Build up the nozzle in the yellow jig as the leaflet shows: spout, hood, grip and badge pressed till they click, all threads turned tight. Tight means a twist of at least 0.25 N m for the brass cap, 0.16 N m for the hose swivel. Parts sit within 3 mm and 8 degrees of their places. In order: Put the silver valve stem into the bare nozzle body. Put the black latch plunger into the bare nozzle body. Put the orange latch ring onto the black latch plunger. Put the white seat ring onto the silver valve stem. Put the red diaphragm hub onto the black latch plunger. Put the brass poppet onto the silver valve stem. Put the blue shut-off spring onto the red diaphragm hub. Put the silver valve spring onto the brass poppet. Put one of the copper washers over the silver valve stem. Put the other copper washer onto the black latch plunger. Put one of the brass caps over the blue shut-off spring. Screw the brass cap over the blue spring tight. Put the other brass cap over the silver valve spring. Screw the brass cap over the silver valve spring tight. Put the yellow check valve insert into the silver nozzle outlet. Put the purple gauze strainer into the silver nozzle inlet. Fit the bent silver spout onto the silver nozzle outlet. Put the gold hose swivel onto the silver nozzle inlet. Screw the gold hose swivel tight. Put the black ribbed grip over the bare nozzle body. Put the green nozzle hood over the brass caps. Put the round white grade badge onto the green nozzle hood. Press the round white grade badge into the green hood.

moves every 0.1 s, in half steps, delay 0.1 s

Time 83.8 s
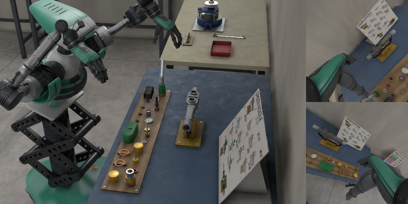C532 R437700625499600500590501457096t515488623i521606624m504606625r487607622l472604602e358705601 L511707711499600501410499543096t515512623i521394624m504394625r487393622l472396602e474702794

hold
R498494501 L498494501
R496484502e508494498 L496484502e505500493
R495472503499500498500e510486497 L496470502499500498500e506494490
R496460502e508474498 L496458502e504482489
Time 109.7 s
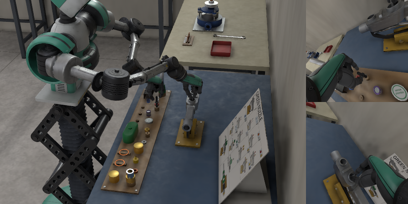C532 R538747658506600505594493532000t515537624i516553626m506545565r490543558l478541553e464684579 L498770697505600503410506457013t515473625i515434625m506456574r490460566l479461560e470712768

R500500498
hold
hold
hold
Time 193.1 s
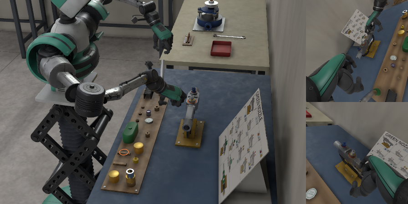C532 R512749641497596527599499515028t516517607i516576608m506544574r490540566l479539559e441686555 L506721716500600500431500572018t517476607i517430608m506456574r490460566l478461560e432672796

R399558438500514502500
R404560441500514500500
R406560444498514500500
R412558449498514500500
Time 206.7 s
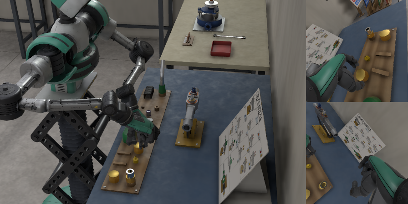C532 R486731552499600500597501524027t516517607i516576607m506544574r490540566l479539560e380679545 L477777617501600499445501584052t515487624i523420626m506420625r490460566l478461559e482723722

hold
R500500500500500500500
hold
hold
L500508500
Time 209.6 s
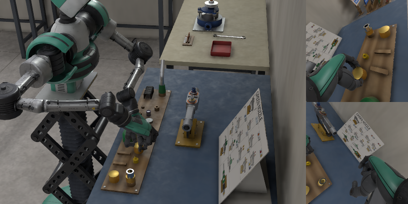C532 R485730549499600500597501523027t516517607i516576607m506544574r490540566l479539560e378678545 L478781617501600499445502583035t515478624i524428626m506428625r490460563l479460557e480724722

L523452520500476498500t501487498r500500497l500500498
L536442533500466500500r500500497l500500498e510488518
R500498502 L553434550500460500500t502484497i498509498m500506498l500500498e514482528
L564430560500458500500t502482496i498510498m499507498r500499497l500499498e515478534
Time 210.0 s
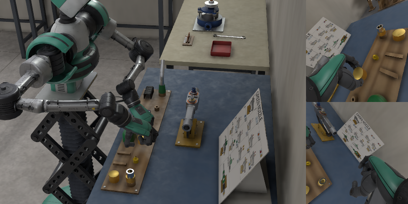C532 R485730549499600500597501523027t516517607i516576607m506544574r490540566l479539560e378678545 L483771622502600498430502571035t515479624i524429626m507429625r490460560l479460554e481723724

L571432567500458500500l500499498e514476538
L574432570500460500500r500499498l500499498e512474538
L576434572502460502500m500507498r500499498e510474539
L577436574502460502500e510472537
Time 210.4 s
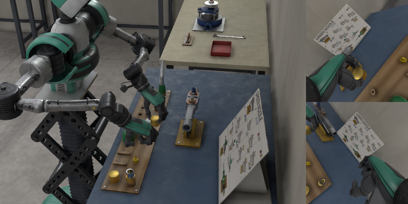C532 R485730550499600500597501523027t516517607i516576607m506544574r490540566l479539560e379678545 L498757635502600499412503548034t515478624i524429626m506429625r490459557l478459552e484718732

L579440573502460500500e510472537
L579444573502460500500r500498499l500499499e509472535
L576448572500462500500
L574452570500462500500
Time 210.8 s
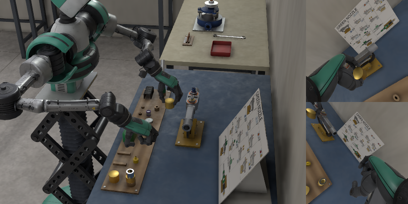C532 R485730550499600500597501523027t516517607i516576607m506544574r490540566l479539560e379678545 L516744652502600500402502518034t515478624i524429626m506429625r490457556l478458551e486711741

L569460565502464500500
L564466560502466500500
L556472554502466500500
L551478548500468500500
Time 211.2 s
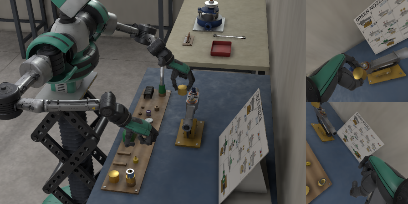C532 R485730550499600500597501523027t516517607i516576607m506544574r490540566l479539560e379678545 L530737665502600501400502493034t515478624i524429626m506429625r490457556l478458550e487708745

L546486541500468498500e507486503
L541492538500468498500
L533500532502468500500
L527504523502470500500
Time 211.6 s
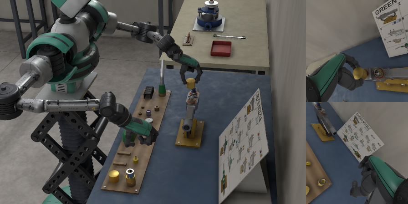C532 R485730550499600500597501523027t516517607i516576607m506544574r490540566l479539560e379679545 L538735672502600501404502473034t515478624i524429626m506429625r490457556l478458550e488706745

L517510513502474500500
L508510507500480500500
L503508504
L500502500
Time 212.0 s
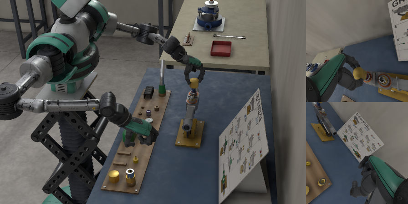C532 R485730549499600500597501523027t516517607i516576607m506544574r490540566l479539560e379679545 L541737675502600502410502457034t515478624i524429626m506429625r490457556l478458550e488707742

hold
hold
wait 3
L498500500498500498500
L496502501493500497500
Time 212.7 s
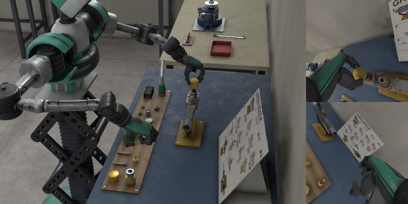C532 R485730550499600500597501523027t516517607i516576607m506544574r490540566l479539560e379679545 L541737675502600502410503457034t515478624i524429626m506429625r490457556l478458550e488707741

L496504501491500498500
L498508500
L500510500
L500510500
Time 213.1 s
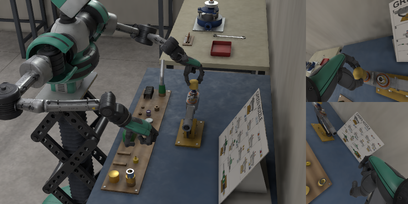C532 R485730550499600500597501523027t516517607i516576607m506544574r490540566l479539560e379679545 L540738674503600498410502457034t515478624i524429626m506429625r490457556l478458550e487709743

L500510500
L500510500
L500512500
L500510500
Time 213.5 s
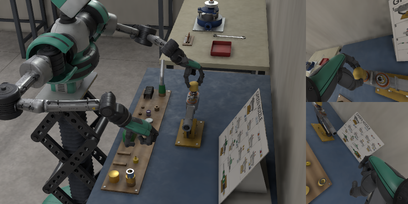C532 R485730550499600500597501523027t516517607i516576607m506544574r490540566l479539560e379679545 L541741674503600498410502457034t515478624i524429626m506429625r490457556l478458550e487709743

L500510500
L500510500
L500510500
L498508500
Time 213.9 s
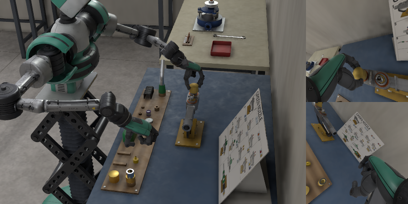C532 R485730550499600500597501523027t516517607i516576607m506544574r490540566l479539560e379679545 L541744674503600498410502457034t515478624i524429626m506429625r490457556l478458550e486711743

L498506500i498511497
hold
hold
L500498500500516500500t502479495i499513497m500509497
